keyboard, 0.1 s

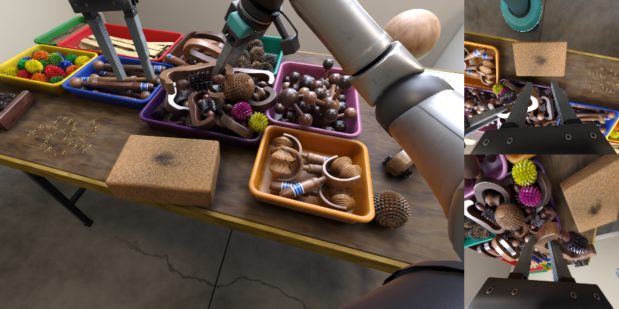R -20 271 473, -40 87 28, -67 -7 -74, 28. L -169 216 368, 6 100 -3, -100 6 2, 40. Camera 492, 0 77 64, 100 0 0

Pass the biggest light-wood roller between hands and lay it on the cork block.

R> a9 r2 s13 q2 x28 L> f1 w3 e1
